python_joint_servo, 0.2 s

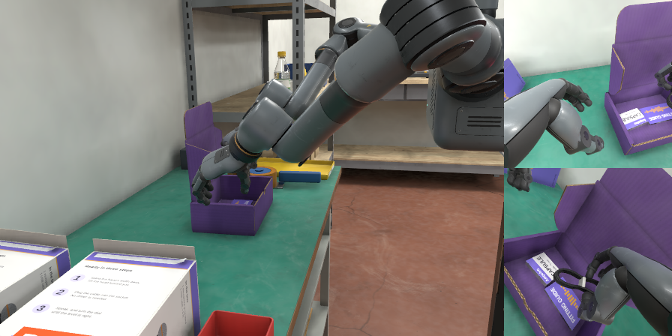R joints 91 53 -107 110 46 -40 77, 593 -24 871, 0 0 -100, 90 43 0, 12, tips 17 26 107, 26 65 109, 6 44 64, -13 42 56. L joints 74 95 -103 129 29 -22 113, 539 208 901, 6 -51 -86, -98 -17 4, 60, tips 17 -9 124, 27 -85 125, 6 -85 125, -16 -85 121. Torso joints 608. Base. Camera 208 1071 1199, 29 -92 -27, -96 -29 -3
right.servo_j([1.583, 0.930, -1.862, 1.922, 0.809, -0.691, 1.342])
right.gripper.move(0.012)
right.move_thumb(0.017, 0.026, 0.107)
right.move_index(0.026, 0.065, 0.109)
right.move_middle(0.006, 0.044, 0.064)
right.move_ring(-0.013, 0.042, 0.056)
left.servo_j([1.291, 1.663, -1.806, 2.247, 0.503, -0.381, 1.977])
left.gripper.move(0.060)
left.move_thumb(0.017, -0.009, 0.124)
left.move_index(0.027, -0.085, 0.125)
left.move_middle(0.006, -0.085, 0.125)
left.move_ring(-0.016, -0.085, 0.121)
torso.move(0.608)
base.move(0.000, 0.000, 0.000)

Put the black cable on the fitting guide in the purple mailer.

right.servo_j([1.484, 0.870, -1.885, 1.842, 0.675, -0.653, 1.411])
right.gripper.move(0.000)
right.move_thumb(0.019, 0.035, 0.104)
right.move_index(0.025, 0.054, 0.103)
right.move_ring(-0.013, 0.042, 0.057)
left.servo_j([1.284, 1.659, -1.804, 2.243, 0.492, -0.379, 1.985])
left.move_thumb(0.017, -0.008, 0.124)
torso.move(0.610)
